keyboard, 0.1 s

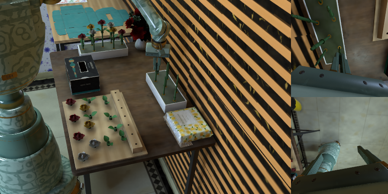R -632 757 746, 0 100 0, -83 0 -55, 110. L 88 908 1373, -1 100 1, -100 -1 8, 6. Base. Camera 1040, 2 62 78, 100 -4 0

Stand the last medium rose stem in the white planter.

L> a1 z16
